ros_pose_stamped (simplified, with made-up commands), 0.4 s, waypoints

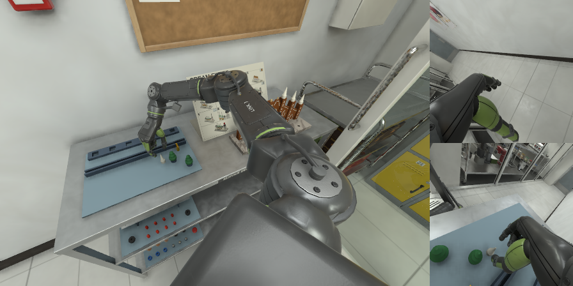R 512 -268 79, -16 -2 -99, -6 100 -1, 20, tips 15 22 124, 15 72 125, 6 44 74, -10 40 66, -21 39 59. L 270 483 255, 0 0 -100, -85 -53 -1, 96, tips 15 12 123, 21 -106 124, 4 -106 125, -13 -107 122, -28 -104 102. Base. Head -52 46. Camera 70 -64 566, 43 -55 -72, -79 -61 0
right_pose: {position: {x: 0.5117, y: -0.2684, z: 0.0795}, orientation: {x: 0.029, y: -0.996, z: 0.006, w: 0.079}}
right_gripper: {position: 0.0202}
right_thumb: {thumb_x: 0.0150, thumb_y: 0.0224, thumb_z: 0.1242}
right_index: {index_x: 0.0153, index_y: 0.0715, index_z: 0.1252}
right_middle: {middle_x: 0.0061, middle_y: 0.0436, middle_z: 0.0739}
right_ring: {ring_x: -0.0098, ring_y: 0.0402, ring_z: 0.0657}
right_little: {little_x: -0.0214, little_y: 0.0387, little_z: 0.0593}
left_pose: {position: {x: 0.2695, y: 0.4825, z: 0.2554}, orientation: {x: -0.874, y: 0.486, z: -0.001, w: 0.003}}
left_gripper: {position: 0.0960}
left_thumb: {thumb_x: 0.0150, thumb_y: 0.0120, thumb_z: 0.1231}
left_index: {index_x: 0.0211, index_y: -0.1057, index_z: 0.1242}
left_middle: {middle_x: 0.0040, middle_y: -0.1062, middle_z: 0.1253}
left_ring: {ring_x: -0.0126, ring_y: -0.1069, ring_z: 0.1215}
left_little: {little_x: -0.0281, little_y: -0.1044, little_z: 0.1022}
base: {forward: 0.0000, left: 0.0000, turn_left: 0.000}
head: {pan: -0.913, tilt: 0.798}

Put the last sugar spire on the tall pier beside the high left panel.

right_pose: {position: {x: 0.5093, y: -0.2662, z: 0.0228}, orientation: {x: 0.024, y: -0.997, z: 0.006, w: 0.079}}
right_gripper: {position: 0.0205}
right_thumb: {thumb_x: 0.0149, thumb_y: 0.0225, thumb_z: 0.1242}
right_index: {index_x: 0.0152, index_y: 0.0712, index_z: 0.1252}
right_middle: {middle_x: 0.0059, middle_y: 0.0439, middle_z: 0.0733}
right_ring: {ring_x: -0.0099, ring_y: 0.0402, ring_z: 0.0658}
right_little: {little_x: -0.0212, little_y: 0.0387, little_z: 0.0593}
left_pose: {position: {x: 0.2697, y: 0.4829, z: 0.2552}, orientation: {x: -0.874, y: 0.486, z: -0.001, w: 0.003}}
base: {forward: 0.0002, left: -0.0001, turn_left: 0.000}
